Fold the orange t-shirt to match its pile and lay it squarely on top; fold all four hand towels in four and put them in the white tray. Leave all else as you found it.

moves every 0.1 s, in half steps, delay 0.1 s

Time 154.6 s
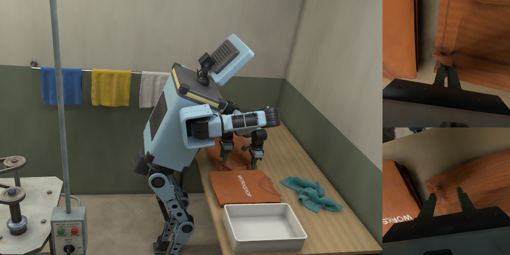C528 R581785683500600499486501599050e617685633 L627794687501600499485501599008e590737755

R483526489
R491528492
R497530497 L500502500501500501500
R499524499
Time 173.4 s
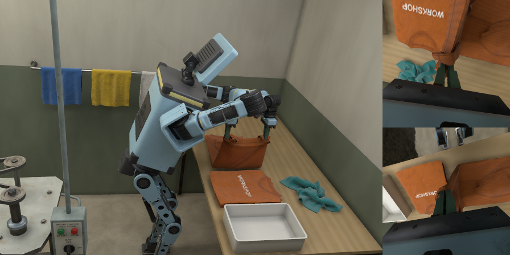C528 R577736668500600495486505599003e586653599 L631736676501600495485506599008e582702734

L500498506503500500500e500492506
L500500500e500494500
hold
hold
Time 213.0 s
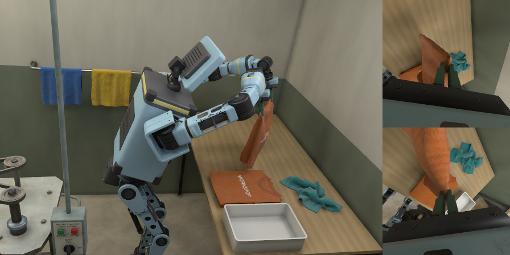C528 R619695659532594489588466468007e574657594 L637696711533594490589466469009e554673745

R546496478498476493500 L504498490497474492500e493490507
R548496479498476493500 L503498489498476493500
R549496481500476492500 L503496486498476493500
R549498481500476492500 L504498484498476493500
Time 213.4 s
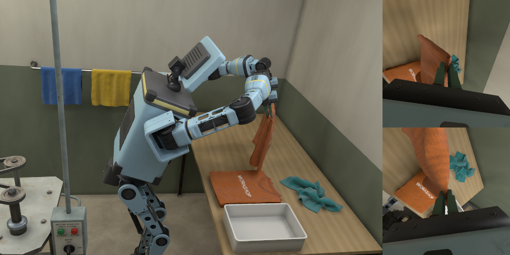C528 R629695654539592495591461485007e575659589 L638695709539592496591460487009e553671746

R549498481498474493500 L503498483498476493500
R549498481498476493500 L503498483498476493500
R548498482498476493500 L503500483497478494500
R542498485498478493500 L501500484497480494500
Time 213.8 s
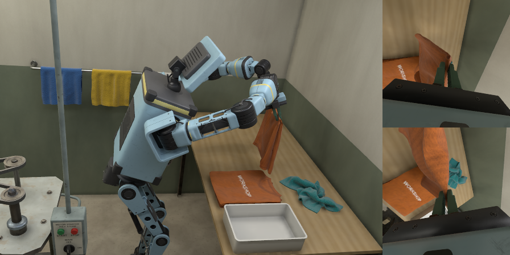C528 R640694650544590501590456502007e576662585 L639695705544590502590456503009e554670744

R537498488498482493500 L503498486498482493500
R531498491500486494500 L501498487499486496500
R523498494500490497500 L500498492500490497500
R511500497500494497500 L500500497500494497500
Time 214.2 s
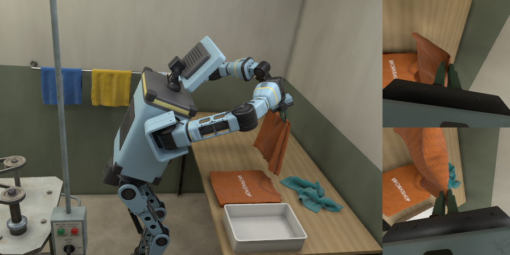C528 R646694647546588505588453512007e577664584 L639695703547588506587453513009e554670742

R503500500
hold
hold
hold
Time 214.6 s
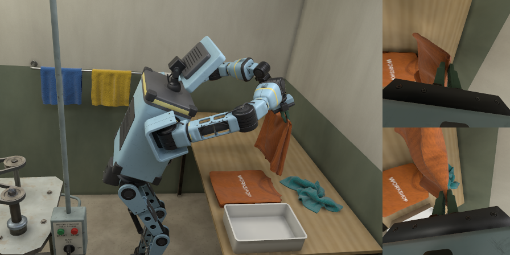C528 R647694647547588506587453513007e577664584 L639695703547588507587452514009e554670742

hold
L499498499
hold
L500498497
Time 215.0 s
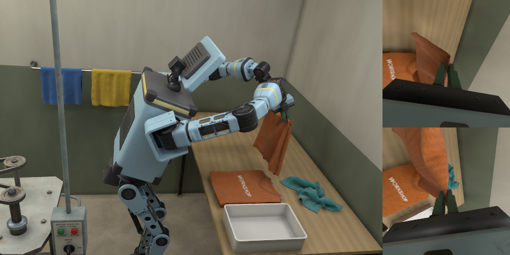C528 R647694647547588506587453513007e577664584 L639695702547588507587452514009e554670742

hold
hold
hold
hold
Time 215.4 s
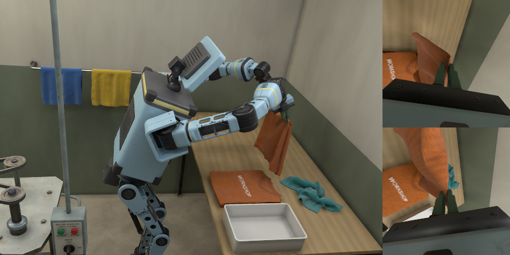C528 R647694647547588506587453513007e577664584 L639695702547588507587452514009e554670742

hold
hold
hold
hold
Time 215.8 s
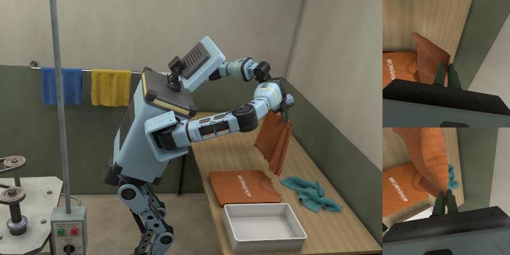C528 R647694647547588506587453513007e577664584 L639695702547588507587452514009e554670742

hold
hold
B500498500
B499494500
B497488500
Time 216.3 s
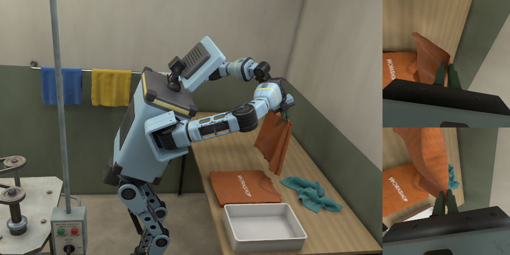C528 R647694647547588506587453513007e577664583 L639695702547588507587452514009e554670741

B496481500
L499498496 B496475500
B495471500
B494468499
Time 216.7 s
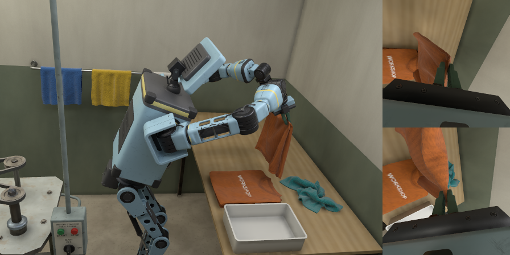C528 R646694638547588506587452513007e577664573 L638695693547588507587452514009e554670731

B494466499
B494466500
B494466500
B494467500
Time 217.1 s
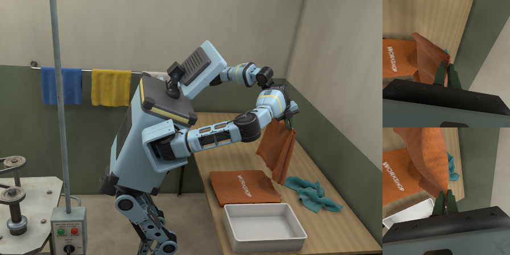C528 R646694623547588506587452513007e576664557 L638695678547588507587452514009e554670716

B494470500
B495475500
B496480500
B497485500
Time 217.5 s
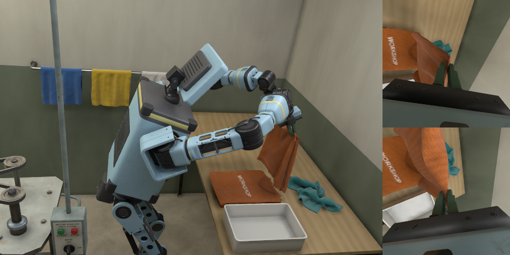C528 R646694610547588506587452513007e576664546 L638695665547588507587452514009e553670704

B499491500
hold
hold
hold
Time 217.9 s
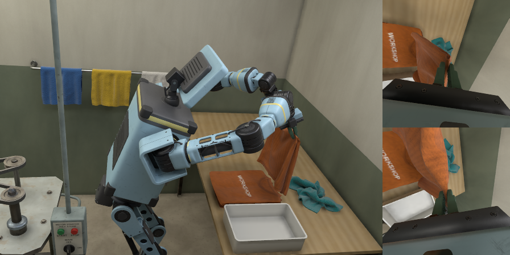C528 R646694607547588506587452513007e576664543 L638695662547588507587452514009e554670702

hold
hold
hold
hold
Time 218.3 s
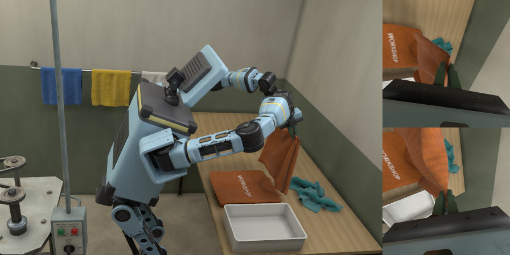C528 R646694607547588506587452513007e576664543 L638695662547588507587452514009e554670702

hold
hold
hold
hold
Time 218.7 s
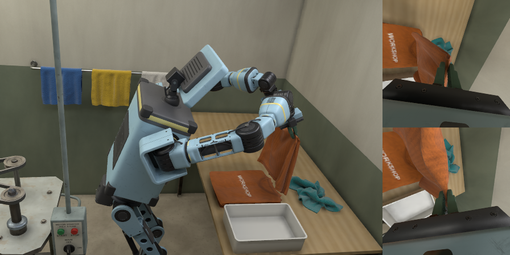C528 R646694607547588506587453513007e576664543 L638695662547588507587452514009e554670702

R510500504500500497500 L509500506500500497500
R521500510501498496500 L520500511501498496500
R533502515500498494500 L531500516501498493500
R541502515500498492500 L537500516501498490500
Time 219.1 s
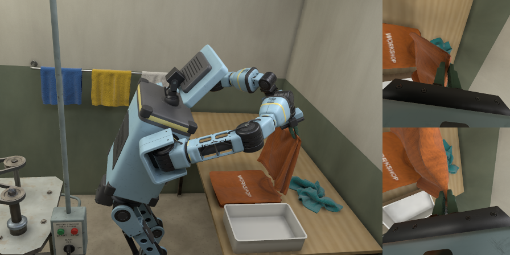C528 R649694608549587507586451513007e576665547 L641695664549587507586451514009e554670701

R544502515501498490500 L537500516501498490500
R540502513503498491500 L536502515501498490500
R537506511503498491500 L534504511501498490500
R534512508501498490500 L533510509501498493500
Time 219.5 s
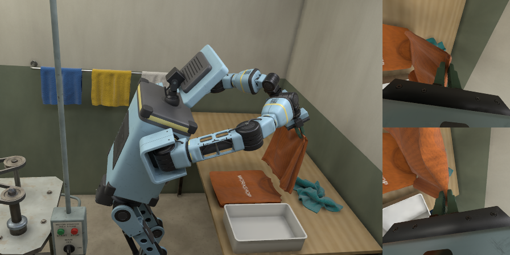C528 R658695611554584508583446513007e577668553 L649695667554583509582445515009e556672698

R531520505 L530518507500500494500
R528526502500500494500 L526526505500500494500
R521528504501500496500 L518526504501500496500
R514522503501500496500 L513520501501500496500
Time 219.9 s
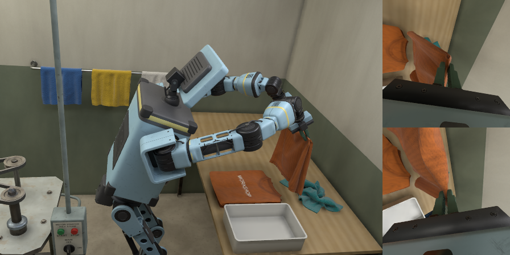C528 R664700612557581508580442514007e579671555 L655700668558581510580442515009e557676697

R506510500 L506512500
hold
hold
R500500500
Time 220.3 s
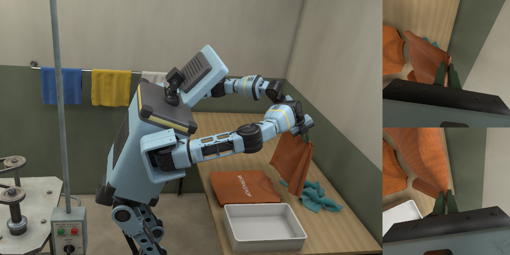C528 R666702612559581508579441513007e579672555 L656702669559580510579440514009e557677697

hold
hold
hold
hold
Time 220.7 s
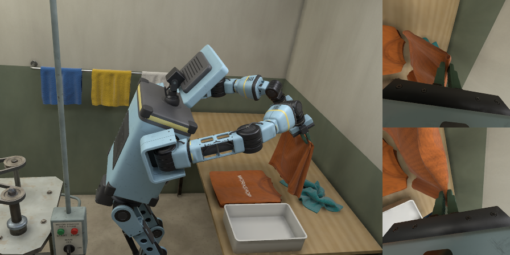C528 R666702612559581509579441513007e579672555 L656702669559580510579440514009e557677697

hold
hold
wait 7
R493506499 L493506499
R486514497500498497500 L486514497
